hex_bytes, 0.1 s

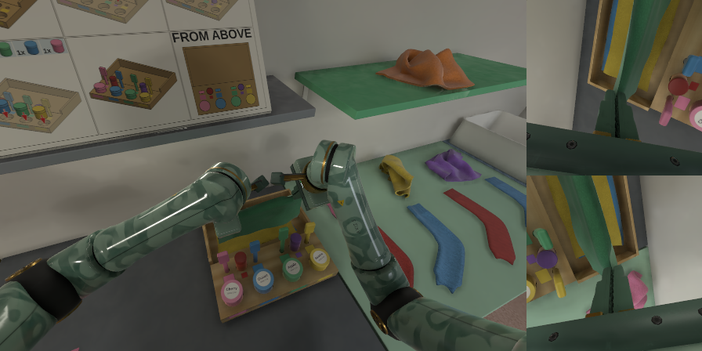R 90 415 387, -16 87 46, -30 -49 82, 2. L -97 417 316, -16 88 45, 30 48 -82, 2. Base. Head -12 42. Camera 597, 0 67 74, 100 0 0

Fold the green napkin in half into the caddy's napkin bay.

8017C182683F7FA7FCFED7EE8458237C18067FDF9B800800800800800
